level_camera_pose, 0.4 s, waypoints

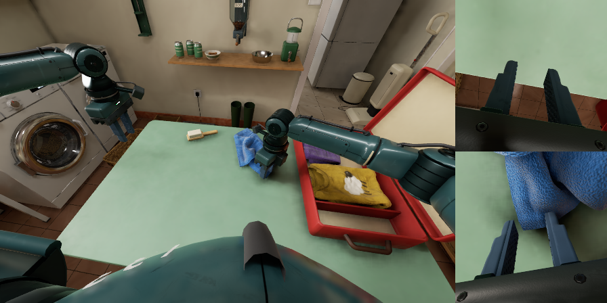R 137 479 367, -1 100 0, 72 1 70, 31. L -311 338 405, -1 100 -1, -16 -1 -99, 31. Base. Head 9 46. Camera 506, 0 72 70, 100 0 0
R534620342499600500572501570031 L422585351499600499484499401031 B500500500 E500500

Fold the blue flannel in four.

R534622342499600500572501570031
